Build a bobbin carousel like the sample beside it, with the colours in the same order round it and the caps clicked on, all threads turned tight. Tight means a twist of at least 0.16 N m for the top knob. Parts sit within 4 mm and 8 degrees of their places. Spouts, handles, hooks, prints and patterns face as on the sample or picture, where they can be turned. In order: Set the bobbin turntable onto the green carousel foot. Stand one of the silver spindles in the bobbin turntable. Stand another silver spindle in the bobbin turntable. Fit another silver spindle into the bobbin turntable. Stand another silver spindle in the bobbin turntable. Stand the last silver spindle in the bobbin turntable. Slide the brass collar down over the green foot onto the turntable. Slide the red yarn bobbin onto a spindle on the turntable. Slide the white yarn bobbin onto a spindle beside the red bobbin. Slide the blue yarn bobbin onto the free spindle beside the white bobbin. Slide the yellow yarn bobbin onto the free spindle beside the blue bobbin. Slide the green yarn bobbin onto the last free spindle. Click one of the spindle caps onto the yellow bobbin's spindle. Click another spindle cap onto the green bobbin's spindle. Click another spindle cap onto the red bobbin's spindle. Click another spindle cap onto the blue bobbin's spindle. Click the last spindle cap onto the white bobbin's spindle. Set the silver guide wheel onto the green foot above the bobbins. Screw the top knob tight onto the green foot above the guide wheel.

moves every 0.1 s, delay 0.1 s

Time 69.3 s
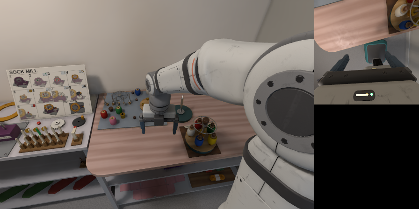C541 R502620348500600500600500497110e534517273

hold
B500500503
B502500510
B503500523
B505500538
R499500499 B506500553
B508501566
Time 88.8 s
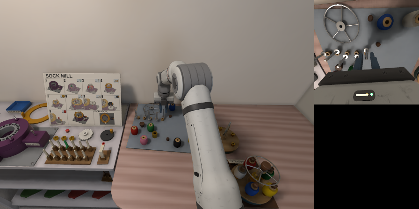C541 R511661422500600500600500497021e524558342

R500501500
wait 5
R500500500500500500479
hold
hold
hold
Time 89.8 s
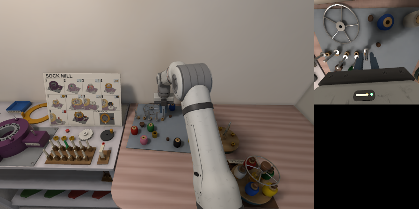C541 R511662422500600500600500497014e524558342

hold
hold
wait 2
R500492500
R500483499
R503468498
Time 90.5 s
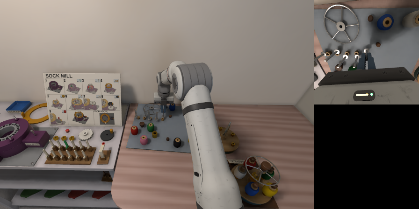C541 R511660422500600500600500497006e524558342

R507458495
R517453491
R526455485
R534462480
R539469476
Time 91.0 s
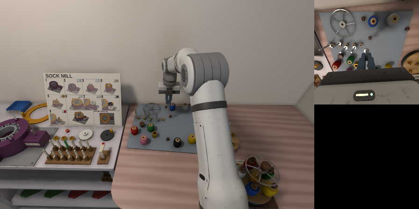C541 R519639417500600501600500497006e529547333

R543475474
R545479473
R546482472
R546484472
R546484472
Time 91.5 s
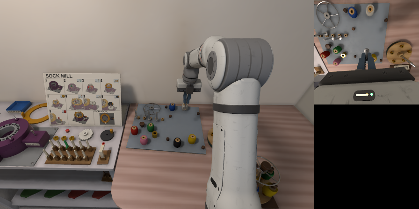C541 R541627403500600500600500497006e539534319

R546484472
R546483472
R546483473
R546483473
R547484472499501500500
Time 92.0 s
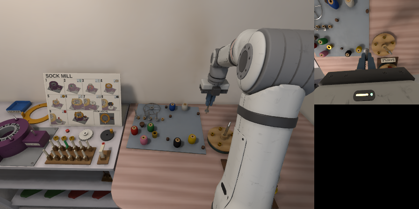C541 R565619389500600500600500497006e547527306

R547487472
R547492472
R545505473
R541519475
R533534480
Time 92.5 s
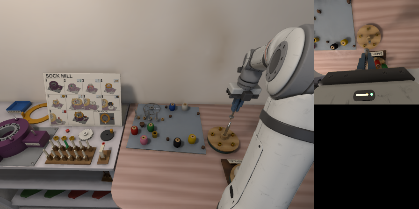C541 R589617374500600500600500496006e553523296

R524544485
R515551490
R509551494
R505543497
R502533498
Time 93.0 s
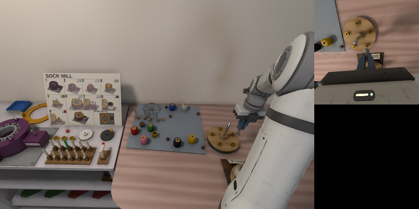C541 R599641368500600499600500496006e561527302

R500520499
R500511500
R500503500
R500501500
hold
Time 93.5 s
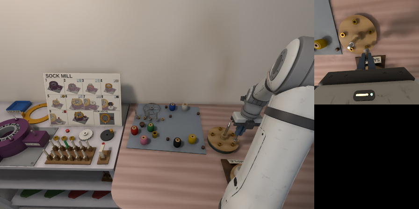C541 R599649368500600500600500496006e564530307

hold
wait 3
R500504499
R500508498
R500510499
R499510499
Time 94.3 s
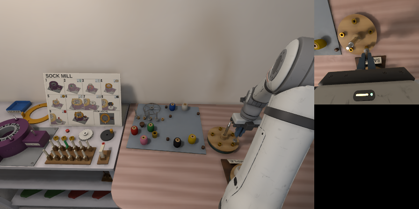C541 R599651368500600500600500496006e565531307

R499511499
R500512500
R500512500
R500512500
R500510500
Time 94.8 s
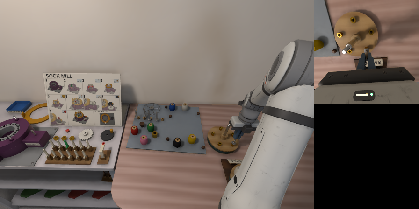C541 R599656368500600500600500496006e566533310

R500506500
R500502500
R500499500
R500498500
hold
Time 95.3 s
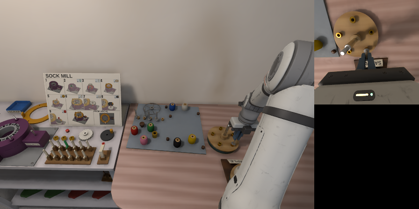C541 R599656367500600500600500496006e566533310

R500499500
hold
R500500500500499500515
hold
hold
hold
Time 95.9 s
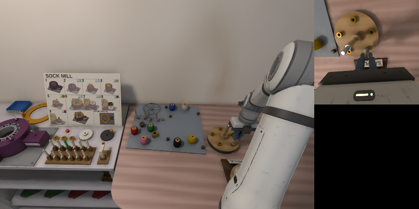C541 R599656368500600500600500497016e566533310

hold
hold
R500492500
R500483500
R499468501
R495457502
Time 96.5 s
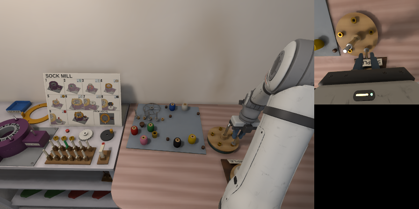C541 R599653368500600500600500497021e565532309

R484454508
R471461515
R459477521
R452491523
R449502524
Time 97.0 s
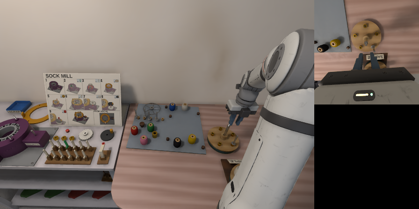C541 R588634373500600500600500497021e556526302

R449508524
R450512525
R450513525
R450512524
R450512524
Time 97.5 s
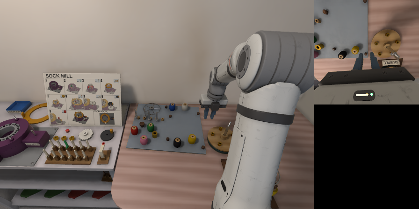C541 R562638386500600499600500497021e547529310

R450512524
R450512525
R450512524
R450512524
R450512524
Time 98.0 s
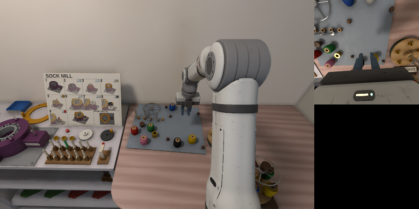C541 R536644399500600499600500497021e537536321

R450513524
R451512524
R453511523
R460510519
R469508515
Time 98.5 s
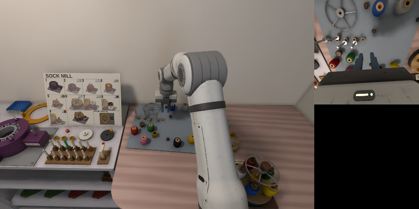C541 R510650411500600499600500497021e525546332

R481504509
R490502505
hold
hold
R500500500
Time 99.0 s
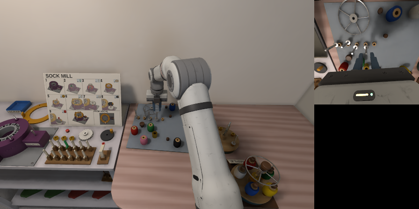C541 R501652416500600499600500497021e520552336

hold
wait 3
R499506500
R499512500
R499519500
R500521500
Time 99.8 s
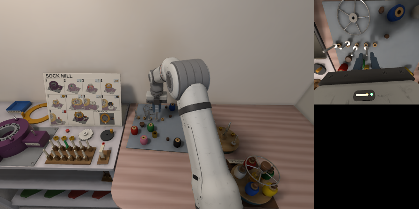C541 R501656416500600499600500497021e520553337

R500517499
R500509500
R500502500
hold
hold
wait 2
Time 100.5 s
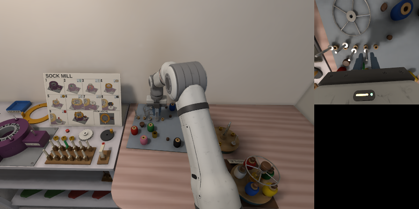C541 R501662416500600499600500497021e519556339

R500500500
hold
hold
R500500500501500500479
hold
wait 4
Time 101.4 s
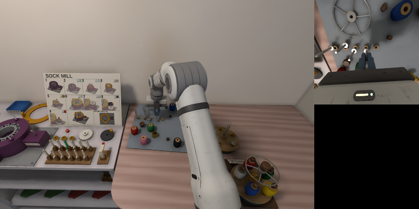C541 R501662416500600500600500497006e519555339

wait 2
R500492499
R501484499
R507471498
R516463495
R531465491
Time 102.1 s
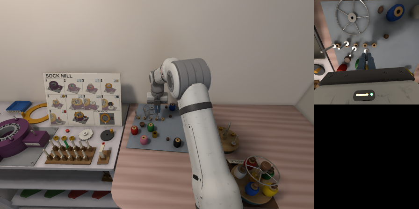C541 R502654416500600500600500497006e521552337

R543474487
R550483485
R552488484
R553492483
R553495484
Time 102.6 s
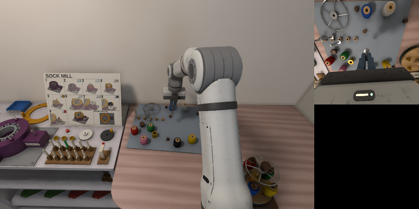C541 R526643408499600501600501497006e532541328

R553496484
R553495484
R553495483
R553495484
R553496484
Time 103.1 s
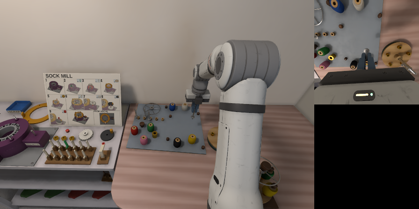C541 R553641400499600501600501497006e544536321

R553495484
R553496483
R553496484
R554497484
R553500484
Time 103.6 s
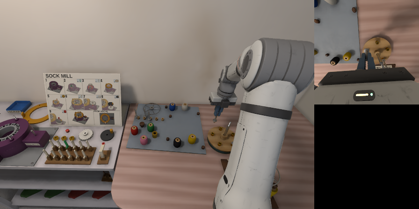C541 R581639391500600501600501497006e555533316

R551506484
R547513486
R534519490
R521522493
R509516497
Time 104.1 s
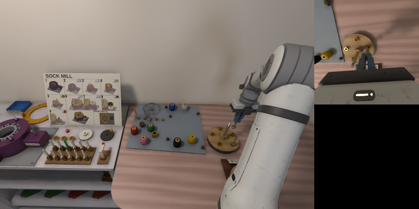C541 R603645384500600501600500497006e566536315

R503510499
hold
hold
R500500500
hold
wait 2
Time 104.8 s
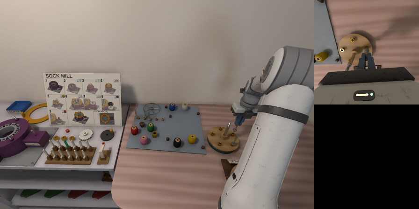C541 R605649384500600501600500497006e568538317

hold
R499504499
R499509498
R500511498
R500510499
R500510499
R500512500
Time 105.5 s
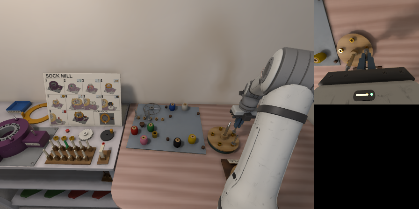C541 R605653383500600500600500497006e569539318

R499513499
R499513499
R499510499
hold
R499503499
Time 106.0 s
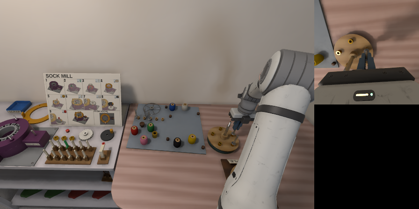C541 R605657384500600501600500497006e570541320

R499500500
hold
R499499499
hold
R500500499
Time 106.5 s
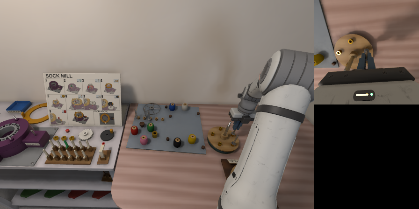C541 R605656383500600501600500497006e570540319

hold
R500500500499500501515
hold
hold
hold
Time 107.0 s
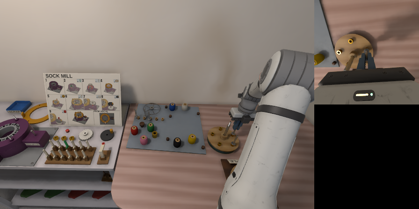C541 R605656383500600500600500497011e570541319

R500500500
hold
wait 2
R500492500
R500483500
R499467500
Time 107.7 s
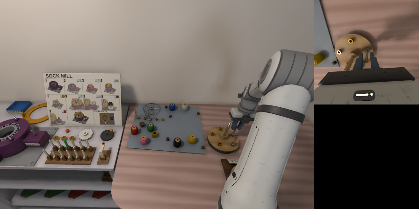C541 R605655383499600500600501497021e570540319

R496456501
R485452505
R473457508
R459471512
R450485514
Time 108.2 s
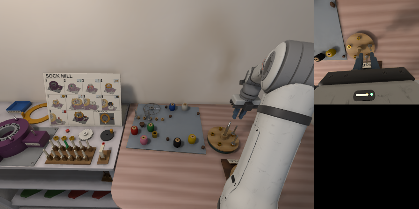C541 R599635385500600500600500497021e563533312

R446499516
R446506516
R446511515500500500500
R446512515
R446512515
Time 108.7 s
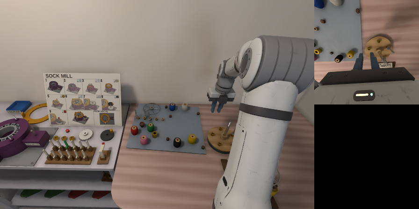C541 R572634393500600500600500497021e552532314

R446512515
R446512515
R446512516
R446512516
R446512515
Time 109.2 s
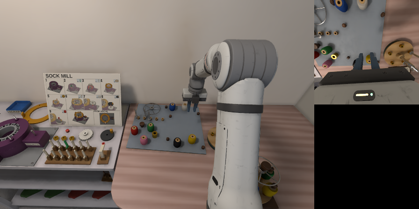C541 R544640401500600500600500497021e541536321

R446512515
R447512515
R447512516
R446512516
R447512515
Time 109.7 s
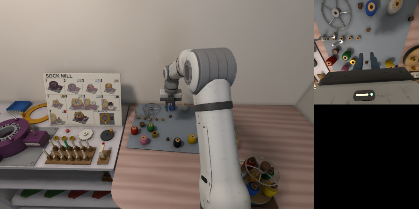C541 R516646409500600500600500497021e528543329

R449512514
R457510512
R467507509
R480504506
R489502503
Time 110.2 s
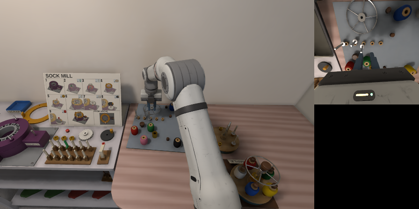C541 R492652416500600499600500497021e516553336

R496501501
hold
R500499500
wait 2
R499504500
R499510500
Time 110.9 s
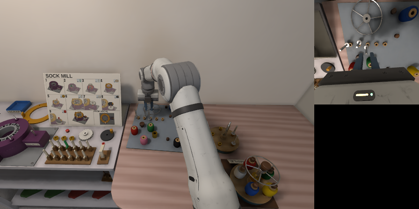C541 R489652417500600500600500497021e514555337

R499517500
R500521500
R500519500
R500512500
R500505500
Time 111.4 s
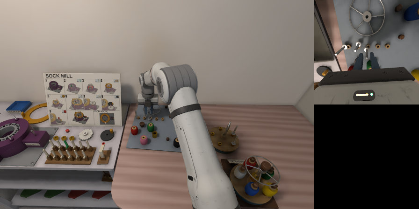C541 R489661417500600500600500497021e514558340

hold
hold
hold
R500500499500501500479
hold
hold
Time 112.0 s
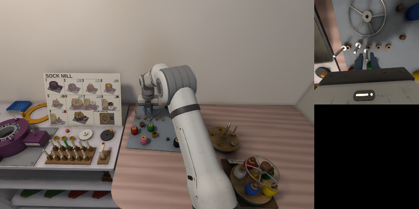C541 R489662418500600500600500497021e513559340

R500499500
hold
hold
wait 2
R500493500
R502484499
